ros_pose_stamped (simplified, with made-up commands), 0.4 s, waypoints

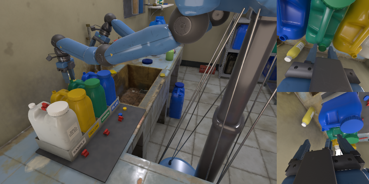R 696 9 726, 29 44 -85, -95 7 -29, 94. L 713 221 615, 0 0 -100, -31 95 -1, 39. Base. Camera -90 670 1039, 48 -70 -53, -83 -56 -1
right_pose: {position: {x: 0.6956, y: 0.0087, z: 0.7261}, orientation: {x: -0.680, y: 0.679, z: 0.055, w: 0.270}}
right_gripper: {position: 0.0940}
left_pose: {position: {x: 0.7130, y: 0.2210, z: 0.6153}, orientation: {x: -0.157, y: 0.988, z: -0.002, w: 0.002}}
left_gripper: {position: 0.0387}
base: {forward: 0.0000, left: 0.0000, turn_left: 0.000}

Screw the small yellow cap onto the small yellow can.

right_pose: {position: {x: 0.6955, y: 0.0086, z: 0.7260}, orientation: {x: -0.680, y: 0.679, z: 0.055, w: 0.270}}
left_pose: {position: {x: 0.7132, y: 0.2207, z: 0.6282}, orientation: {x: -0.155, y: 0.988, z: -0.002, w: 0.002}}
